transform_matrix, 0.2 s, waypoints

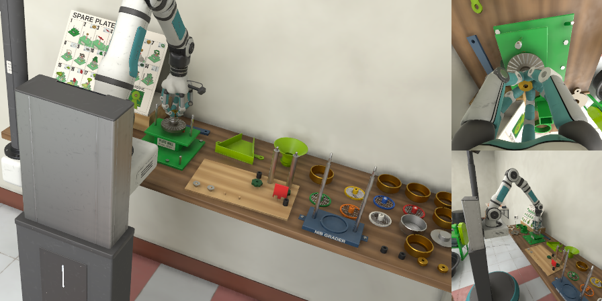R 537 3 140, 0 0 -100, -47 88 0, 19, tips 0 -18 146, 11 -13 144, 15 8 144, -3 17 145, -19 5 145. Base. Camera -1106 -655 1119, 82 22 -53, 34 -93 13
matrix: -0.885 -0.466 -0.003 0.537 -0.466 0.885 0.002 0.003 0.001 0.003 -1.000 0.140; gripper: 0.019; thumb: 0.000 -0.018 0.146; index: 0.011 -0.013 0.144; middle: 0.015 0.008 0.144; ring: -0.003 0.017 0.145; little: -0.019 0.005 0.145
base: 0.000 0.000 0.000

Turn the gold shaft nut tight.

matrix: -0.993 -0.118 -0.002 0.539 -0.118 0.993 0.002 0.004 0.002 0.002 -1.000 0.141; gripper: 0.002; thumb: 0.000 0.003 0.134; index: -0.006 0.010 0.128; middle: -0.010 -0.003 0.128; ring: 0.000 -0.013 0.127; little: 0.014 -0.010 0.126
